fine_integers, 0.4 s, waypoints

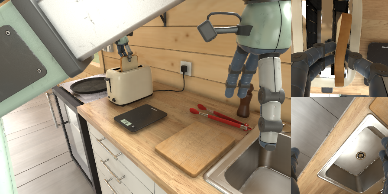R 479 -458 313, 0 0 -100, 77 64 0, 126, tips 0 -75 146, 12 74 147, -12 74 147. L 762 291 249, 27 0 -96, 0 -100 0, 6, tips 0 11 145, 12 -12 147, -12 -13 147. Camera 200 -555 451, 57 72 -40, 77 -64 -6
47931,-45825,31349,-13364,-28416,-38,12610,0,-7489,14558,1152,7364,14674,-1152,7364,14673,76197,29057,24937,-31130,-41,-4201,603,0,1065,14490,1152,-1222,14669,-1152,-1273,14669

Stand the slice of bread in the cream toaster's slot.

47935,-45842,31341,-13365,-28415,-47,12610,0,-7487,14559,1152,7361,14675,-1151,7361,14675,76653,28970,21382,-31248,-45,-3370,515,0,1001,14459,1152,-1234,14622,-1151,-1295,14624
